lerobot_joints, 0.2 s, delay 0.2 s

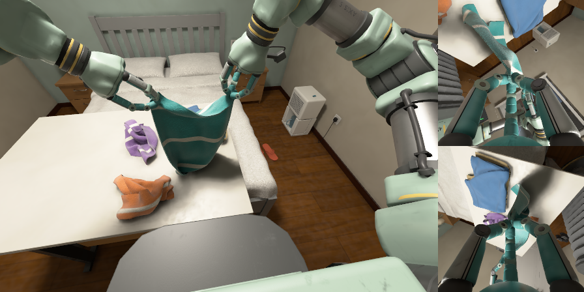R joints 101 35 -69 102 -121 114 50, 519 -104 1171, 26 28 -92, -93 32 -16, 0, tips 0 -6 146, 9 7 147, -6 2 146. L joints 112 50 -92 109 -83 68 43, 502 108 1170, 23 -63 -74, 97 13 20, 1, tips 0 8 148, 5 -7 146, -7 -3 147. Torso joints 377. Base. Head -8 48. Camera 105 -10 1410, 66 -9 -75, -14 -99 0
{"right_j1.pos": 101.1, "right_j2.pos": 34.7, "right_j3.pos": -69.4, "right_j4.pos": 102.2, "right_j5.pos": -121.4, "right_j6.pos": 114.2, "right_j7.pos": 49.7, "right_grip.pos": 0, "right_thumb_x.pos": 0.0, "right_thumb_y.pos": -6.2, "right_thumb_z.pos": 146.4, "right_index_x.pos": 9.3, "right_index_y.pos": 7.3, "right_index_z.pos": 146.6, "right_middle_x.pos": -5.7, "right_middle_y.pos": 1.8, "right_middle_z.pos": 145.7, "left_j1.pos": 111.8, "left_j2.pos": 50.1, "left_j3.pos": -92.1, "left_j4.pos": 108.9, "left_j5.pos": -83.3, "left_j6.pos": 67.8, "left_j7.pos": 43.1, "left_grip.pos": 0, "left_thumb_x.pos": 0.0, "left_thumb_y.pos": 8.1, "left_thumb_z.pos": 148.2, "left_index_x.pos": 5.4, "left_index_y.pos": -7.3, "left_index_z.pos": 146.4, "left_middle_x.pos": -7.0, "left_middle_y.pos": -3.4, "left_middle_z.pos": 146.9, "t1.pos": 376.8, "forward.pos": 0.0, "left.pos": 0.0, "turn_left.pos": 0.0, "pan.pos": -8.1, "tilt.pos": 47.9}

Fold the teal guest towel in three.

{"right_j1.pos": 108.6, "right_j2.pos": 33.0, "right_j3.pos": -68.8, "right_j4.pos": 98.5, "right_j5.pos": -121.4, "right_j6.pos": 119.1, "right_j7.pos": 54.6, "right_grip.pos": 26, "right_thumb_x.pos": 0.0, "right_thumb_y.pos": 20.6, "right_thumb_z.pos": 126.7, "right_index_x.pos": -24.7, "right_index_y.pos": -14.1, "right_index_z.pos": 116.0, "right_middle_x.pos": 26.7, "right_middle_y.pos": -15.3, "right_middle_z.pos": 115.4, "left_j1.pos": 116.6, "left_j2.pos": 49.2, "left_j3.pos": -88.9, "left_j4.pos": 102.8, "left_j5.pos": -80.7, "left_j6.pos": 74.6, "left_j7.pos": 30.7, "left_grip.pos": 29, "left_thumb_x.pos": 0.0, "left_thumb_y.pos": -23.7, "left_thumb_z.pos": 125.4, "left_index_x.pos": -27.1, "left_index_y.pos": 15.3, "left_index_z.pos": 114.6, "left_middle_x.pos": 26.6, "left_middle_y.pos": 15.7, "left_middle_z.pos": 115.2, "t1.pos": 376.8, "forward.pos": 0.0, "left.pos": 0.0, "turn_left.pos": 0.0, "pan.pos": -8.1, "tilt.pos": 47.9}
